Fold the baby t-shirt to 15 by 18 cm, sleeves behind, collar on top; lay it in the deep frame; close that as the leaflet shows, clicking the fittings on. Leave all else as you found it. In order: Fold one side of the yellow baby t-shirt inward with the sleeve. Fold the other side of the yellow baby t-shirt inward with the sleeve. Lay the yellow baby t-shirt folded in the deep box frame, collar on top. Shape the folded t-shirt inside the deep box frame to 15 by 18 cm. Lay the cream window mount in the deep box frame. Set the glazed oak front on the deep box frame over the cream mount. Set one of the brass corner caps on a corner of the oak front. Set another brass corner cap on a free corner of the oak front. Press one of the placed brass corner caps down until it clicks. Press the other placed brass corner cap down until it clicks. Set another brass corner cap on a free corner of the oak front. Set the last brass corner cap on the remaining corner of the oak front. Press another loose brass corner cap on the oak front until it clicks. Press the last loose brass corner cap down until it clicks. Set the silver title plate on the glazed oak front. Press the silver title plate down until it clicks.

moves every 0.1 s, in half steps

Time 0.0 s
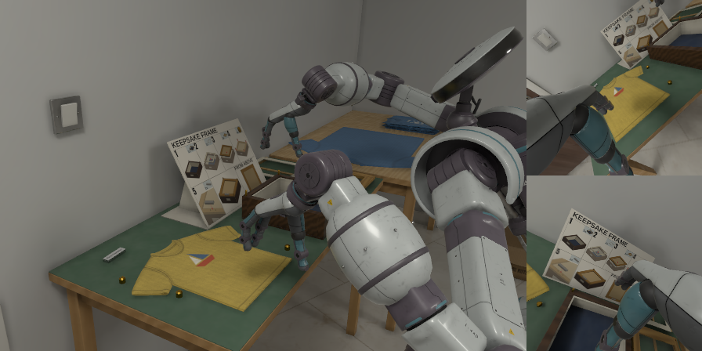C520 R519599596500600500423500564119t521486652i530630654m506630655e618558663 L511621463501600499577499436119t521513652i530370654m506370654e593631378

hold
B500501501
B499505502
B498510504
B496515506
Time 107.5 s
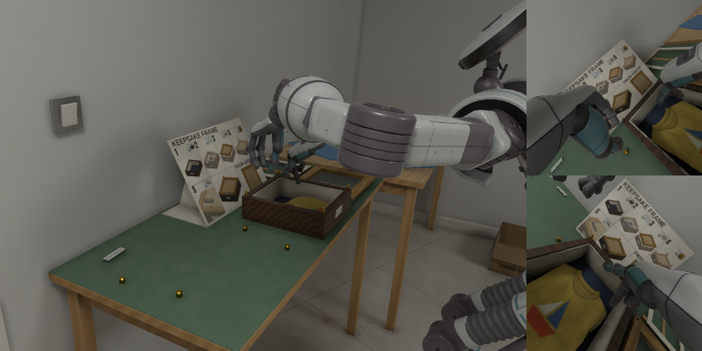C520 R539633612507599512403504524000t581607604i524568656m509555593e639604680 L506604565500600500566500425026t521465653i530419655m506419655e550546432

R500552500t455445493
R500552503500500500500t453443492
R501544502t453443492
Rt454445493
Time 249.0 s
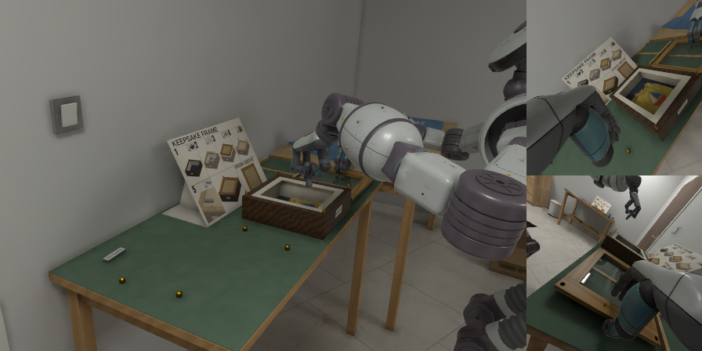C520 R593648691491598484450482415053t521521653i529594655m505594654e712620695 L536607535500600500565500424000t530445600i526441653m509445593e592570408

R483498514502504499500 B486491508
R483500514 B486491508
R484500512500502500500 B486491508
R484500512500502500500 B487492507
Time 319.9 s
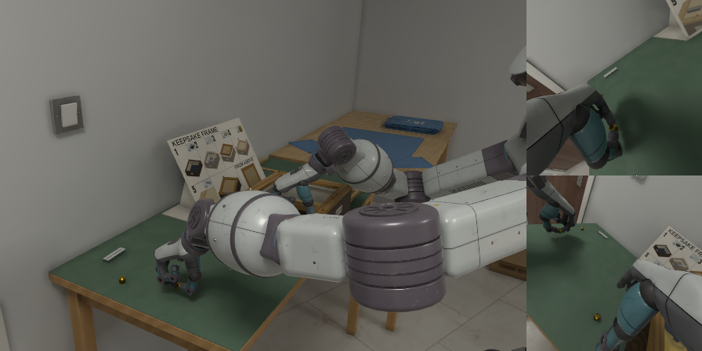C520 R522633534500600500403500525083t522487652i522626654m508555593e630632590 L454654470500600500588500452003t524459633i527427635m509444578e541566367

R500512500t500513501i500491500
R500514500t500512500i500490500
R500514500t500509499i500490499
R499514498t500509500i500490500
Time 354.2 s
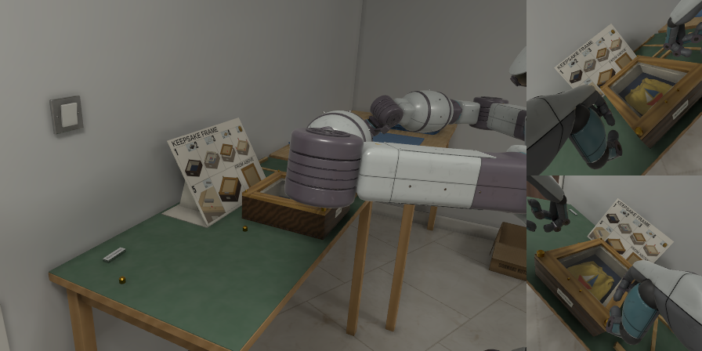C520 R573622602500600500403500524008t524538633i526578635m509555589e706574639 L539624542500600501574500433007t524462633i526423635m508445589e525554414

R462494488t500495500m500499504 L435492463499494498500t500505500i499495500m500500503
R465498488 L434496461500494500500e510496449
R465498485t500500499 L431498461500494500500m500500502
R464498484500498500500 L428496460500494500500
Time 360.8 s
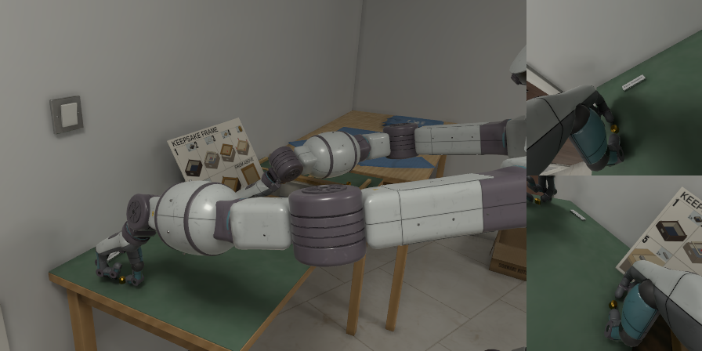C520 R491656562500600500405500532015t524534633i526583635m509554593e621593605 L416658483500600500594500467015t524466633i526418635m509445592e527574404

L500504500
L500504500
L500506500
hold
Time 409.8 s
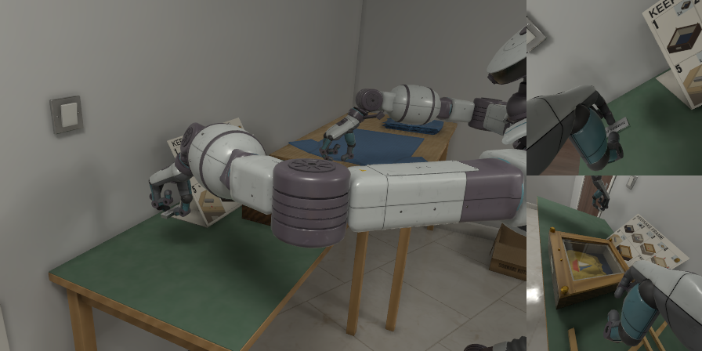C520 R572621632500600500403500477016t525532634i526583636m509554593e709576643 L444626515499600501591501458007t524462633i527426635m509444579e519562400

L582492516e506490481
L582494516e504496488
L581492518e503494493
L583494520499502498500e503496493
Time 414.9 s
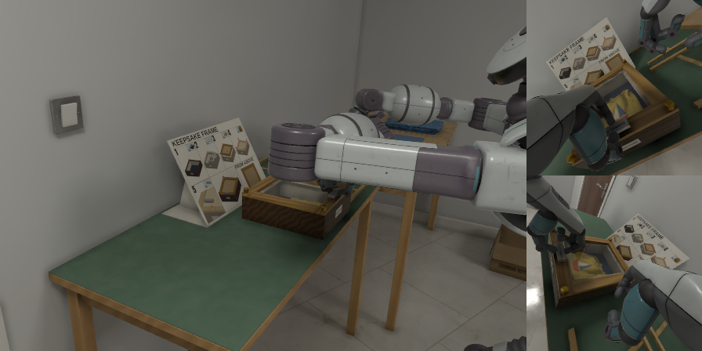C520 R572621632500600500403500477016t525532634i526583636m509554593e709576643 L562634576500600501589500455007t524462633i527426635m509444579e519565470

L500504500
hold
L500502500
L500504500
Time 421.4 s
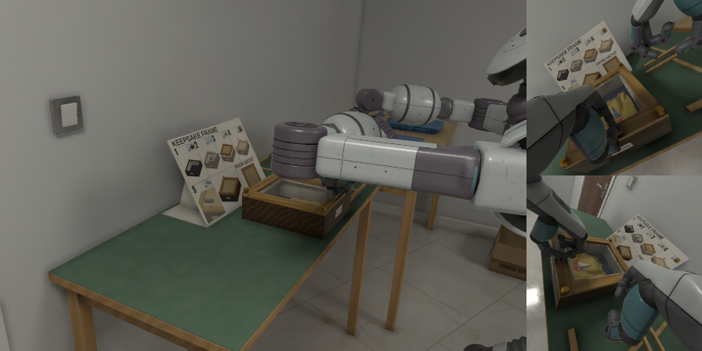C520 R572620632500600500403500477016t525532634i526583636m509554593e709576643 L564633581500600501589501455000t524452633i528435635m509446587e521565475

L500524500t501493497i501506497m500500497
L500526500m500500496
L500526500
L500526500m500500496
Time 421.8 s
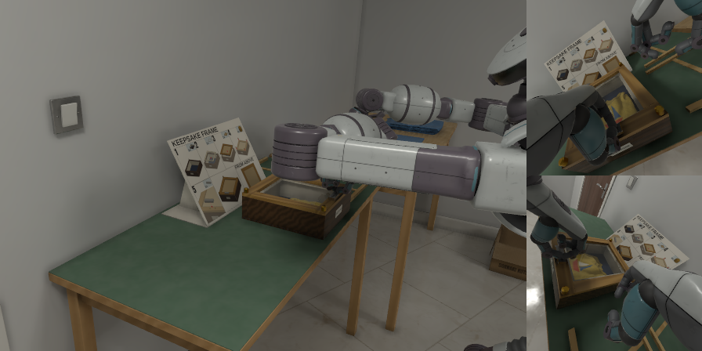C520 R572620632500600500403500477016t525532634i526583636m509554593e709576643 L564634581500600502589501455000t524451632i528436633m509446583e521566475

L499528498
Lm500499497
hold
L500530500m500498498
Lm500499499
hold
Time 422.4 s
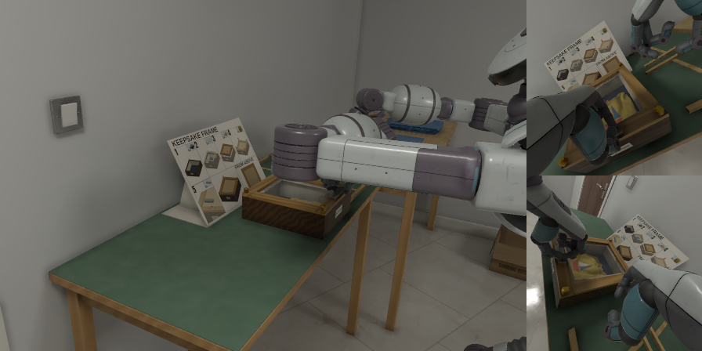C520 R572620632500600500403500477016t525532634i526583636m509554593e709576643 L564634581500600502589501455000t524451631i528436633m509444579e521566475

L499528498
hold
L499530498
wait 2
L498502501
L499498498
L499488498
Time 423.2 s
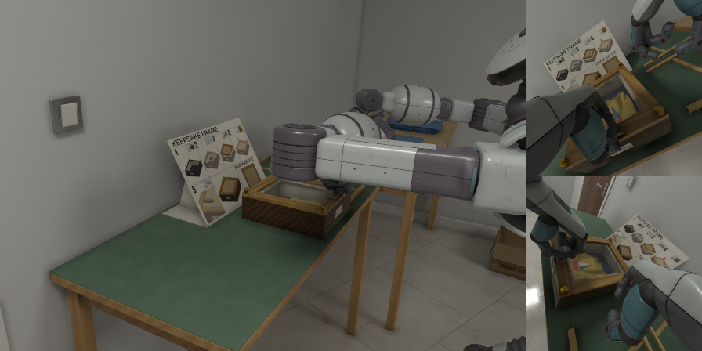C520 R572621632500600500403500477016t525532634i526583636m509554593e709576643 L564633581500600501589500455000t524451632i528436634m509444579e521566475

L499478496
L495476489
L489486478e493486480
L484496470e489488466
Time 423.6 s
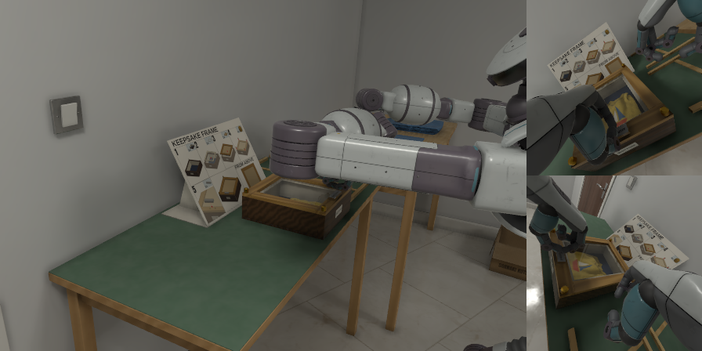C520 R572620632500600500403500477016t525532634i526583636m509554593e709577643 L563630579500600501589501455000t524451632i528436634m509444579e520564473

L480500465
L480500468
L484504470
L490502483t501496498i501504498m500500499
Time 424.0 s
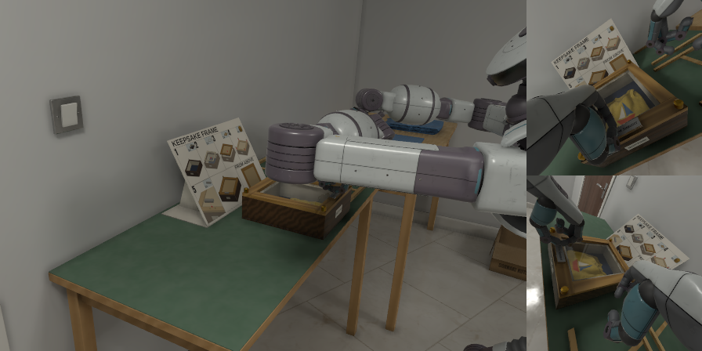C520 R572620632500600500403500477016t525532634i526583636m509554593e709577643 L559630571500600501589500455000t524451632i528436634m509444579e518564465

Lt500499500i500500501
Lt501500500m500501502
Lm500501505
Lt500500499i500500499m500501505
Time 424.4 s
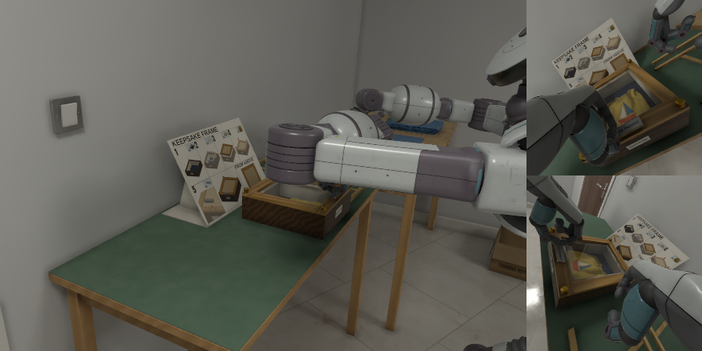C520 R572621632500600500403500477016t525532634i526583636m509554593e709577643 L559630571500600501589500455000t524452633i528435636m509445580e518564464

L500510500t500499499m500500504
L500526500m500500503
L500534500i500501500
L500528500
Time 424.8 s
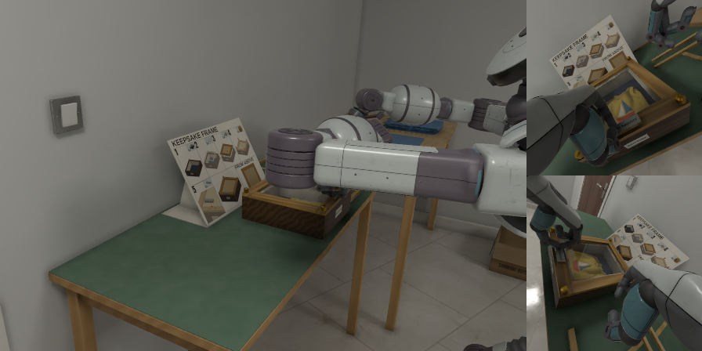C520 R572620632500600500403500477016t525532634i526583636m509554593e709577643 L559634571500600501589501455000t524452632i528435634m509445585e518566465

L500522500t500497499i500502500
L501524502t501495498i501504499m500500499
L501526502t501493498i501506499m500500497
Li501506499m500500496
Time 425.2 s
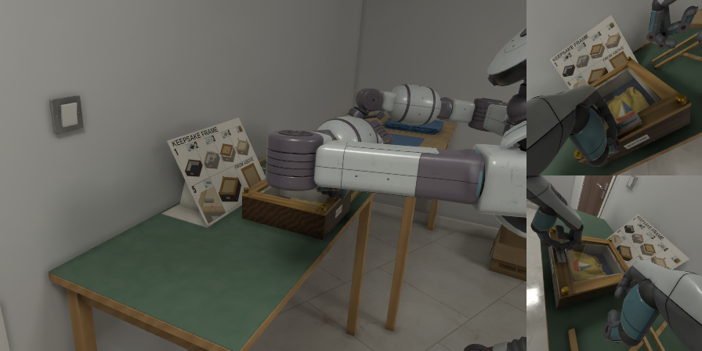C520 R572620632500600500403500477016t525532634i526583636m509554593e709576643 L559634571500600502590501456000t524451631i528436633m509445583e518567464

L503526500
Lm500499497
L503528500
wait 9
L501496502
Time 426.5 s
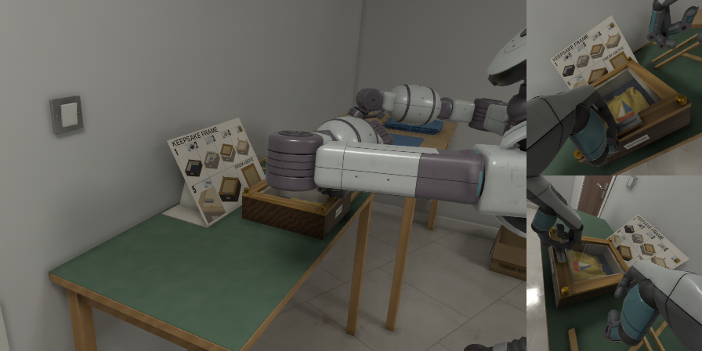C520 R572620632500600500403500477016t525532634i526583636m509554593e709577643 L559634571500600502590501456000t524451631i528436633m509444579e517567464

L503486500
L501472502m500500499
L502464499e501474502
L502468499
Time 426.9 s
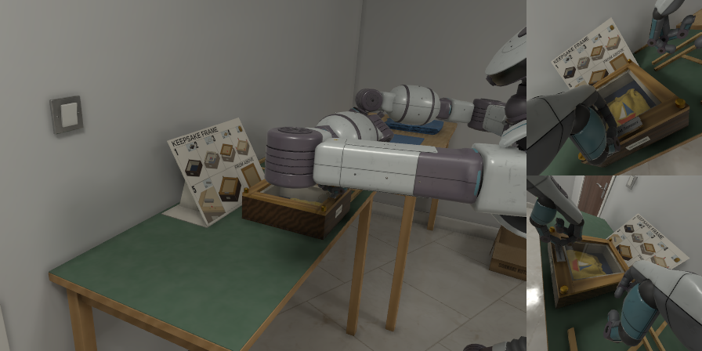C520 R572621632500600500403500477016t525532634i526583636m509554593e709577643 L559629571500600501589500455000t524451633i528437635m509444579e518565464

L502486499
hold
hold
Lt501495498i500504498m500499499
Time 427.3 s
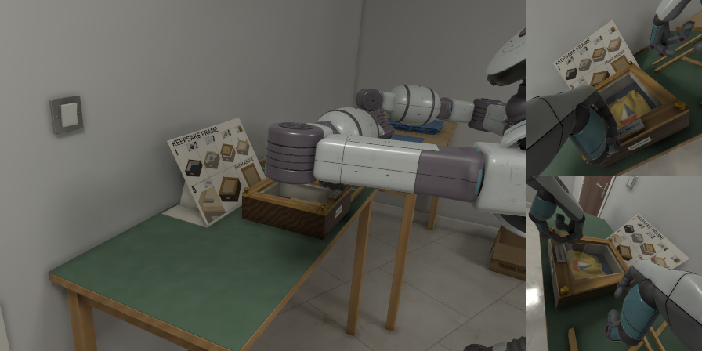C520 R572620632500600500403500477016t525532634i526583636m509554593e709576643 L559627571500600501589500455000t524451633i528437635m509444579e518563464

R503494500t500497499i499504499 L498484494500502500500t501499501i500500501m499500500
R508486504t500494500i499507499 L493460483500506500500t501512511i497484513m500501505
R510478508500502500500t499491502i498510502 L486442473500508500500t499531519i495467518m500502510
R511476509t496490509i497510508 L480440465497508500500t500538518i495461516m500499510e491462450
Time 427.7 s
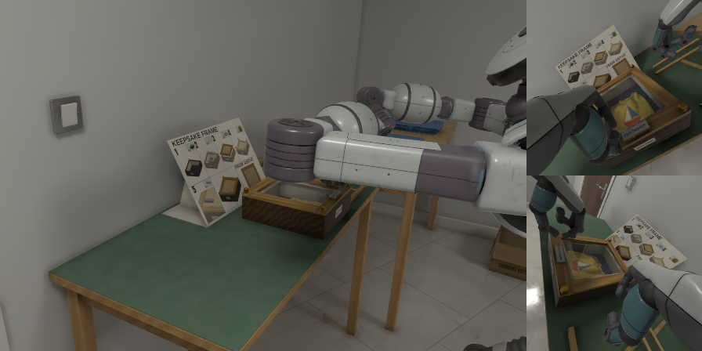C520 R573618633500600500402500478025t524527634i525590635m509554593e710576643 L558621569500600501588500452008t524462643i525422647m509445583e517560460

R511476509500502500500t496489513i497511513 L479446463497508500500t498531510i497473507m500500508e492466447
R512476511500502500500t498491515i498511516 L478456462500510500500t499516502i498484502m500500506e492472437
R515478511502502499500t502489512i499506511 L476466458500510500500t498506500
R515476511502502499500t502492507i500506506 L471466452500512500500t499501500i499497501
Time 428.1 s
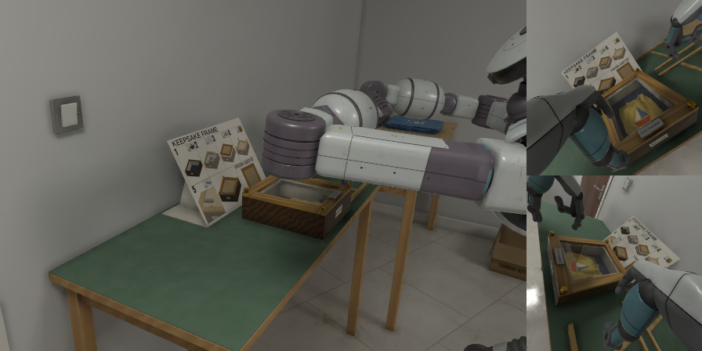C520 R576613635500600500402500479045t521514650i522604653m509554593e713573642 L553611561500600500584501446053t522492653i522392654m509445592e515554448

R515482511500504500500i500504502 L469474446499512498500t499500500
R514478512t501497501 L465474444500512500500i500501500
R515480511500502500500 L462478443500512500500e502494413
R515480511t499499500e512498499 L463480440500512500500e508494407
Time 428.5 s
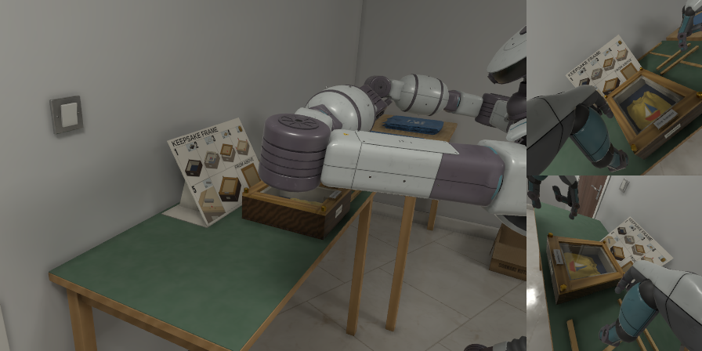C520 R579609638499600500402499481053t523508654i521608655m509554593e716572642 L547606550500600500580500439053t521492653i521392655m509445593e515553430

R515482511499502498500t498500500 L463484440499510498500e508496407
R515476514500504500500 L462480443500510500500
R515486511 L464490442500512500500
R514486512 L462488443500512500500
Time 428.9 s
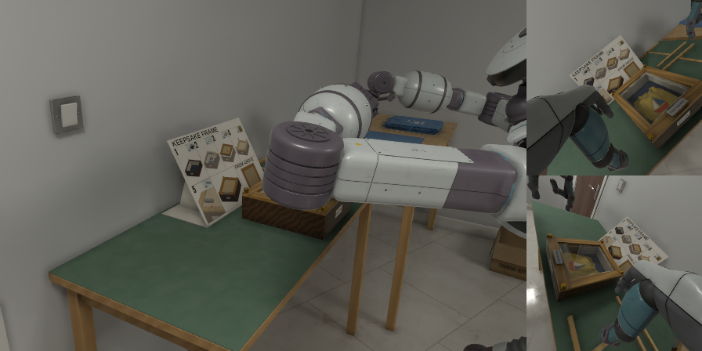C520 R582605640500600500401500483053t522508654i522608655m509554593e718571641 L539603538500600500574500433053t521492653i521392655m509445593e517553412

R514484512500502500500 L461488444499512498500
R514486512 L461490444499510498500e521500419
R514484512500502500500 L462492443500510500500
R514486512500502500500 L462490443500510500500
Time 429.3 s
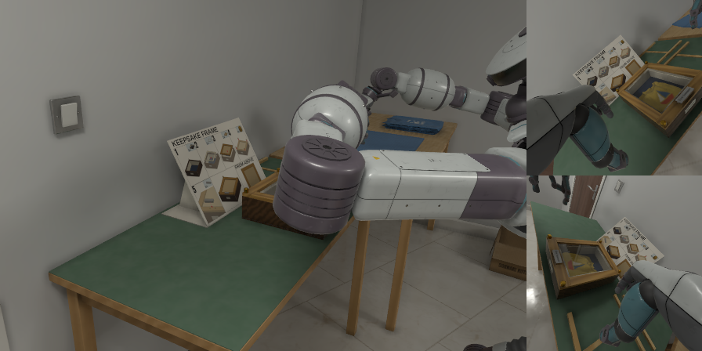C520 R585602642500600500401500484053t522508654i522608655m509554593e721570641 L532600526500600500569500428053t521492653i521392655m509445593e521554395

R512486511500504500500 L461494442500512500500
R511488512 L460496443500512500500
R509492509 L468498454500508500500
R506496505 L484498477
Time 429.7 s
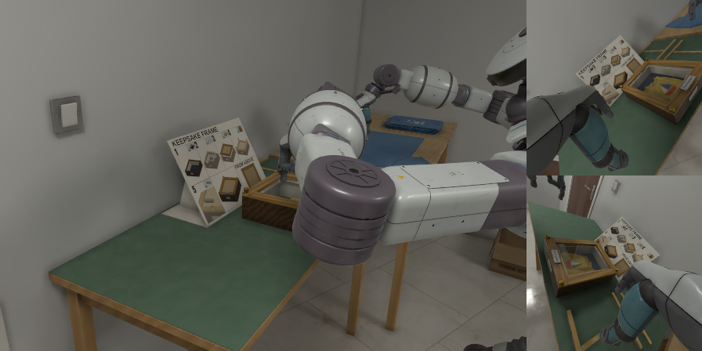C520 R587600644499600500401499486053t522508654i522608655m509554593e722569640 L525599516500600500564500423053t521492653i521392655m509445593e528557380

R502500503
hold
hold
hold
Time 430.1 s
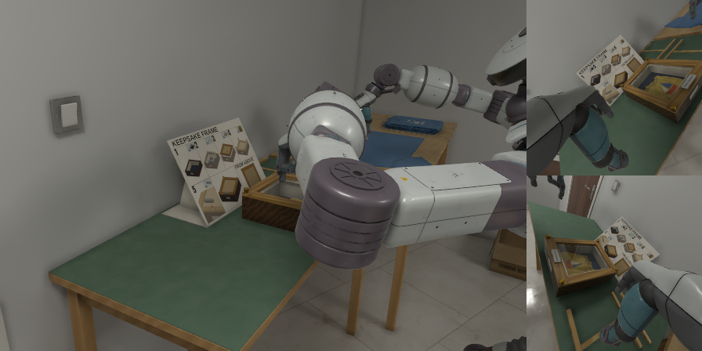C520 R588599645500600500401499486053t522508654i522608655m509554593e723569640 L524599515500600500563500422053t521492653i521392655m509445593e528557379

L499500498
hold
hold
hold
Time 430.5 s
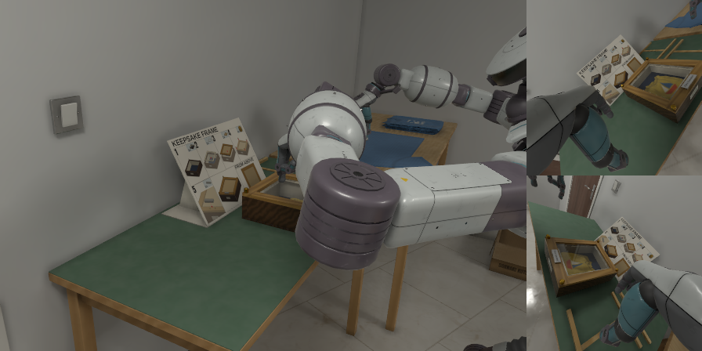C520 R587599645500600500401500486053t522508654i522608655m509554593e723569640 L524599514500600500563500422053t521492653i521392655m509445593e528557379

hold
hold
hold
hold
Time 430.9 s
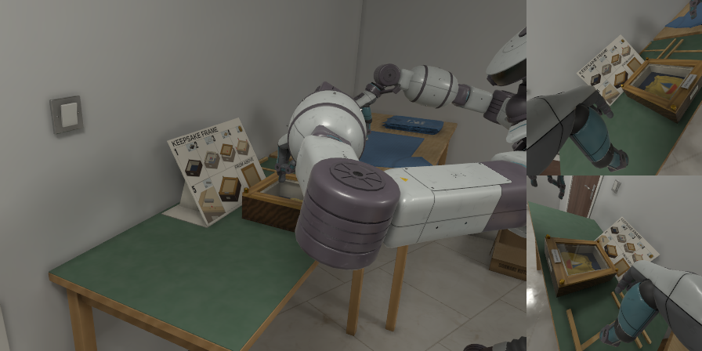C520 R587599645500600500401500486053t522508654i522608655m509554593e723569640 L524599514500600500563500423053t521492653i521392655m509445593e528557379

hold
hold
hold
hold
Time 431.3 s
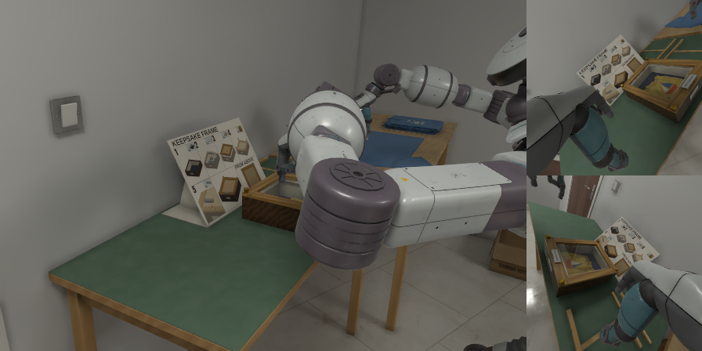C520 R587599645500600500401500486053t522508654i522608655m509554593e723569640 L524599514500600500563500423053t521492653i521392655m509445593e528557379

done
